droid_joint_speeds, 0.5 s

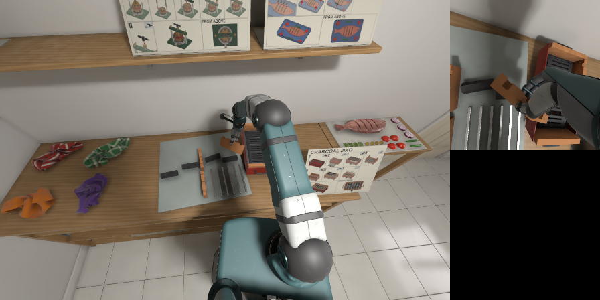R joints -18 60 73 46 38, 605 209 180, -56 21 -80, 76 -27 -60, 15, tips 15 33 123, 21 62 124, 4 63 125. Torso joints 852. Base. Head 7 55. Camera 12 182 953, 57 7 -82, 12 -99 0

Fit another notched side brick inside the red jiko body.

[0.28, 0.21, -0.48, 0.25, 1.12, 1.00, 0.000, 0.000, 0.000, 0.000, 0.000, 0.000, 0.000, 0.000, 0.000, 0.000, 0.000, 0.000, 0.000, 0.00, 0.00]
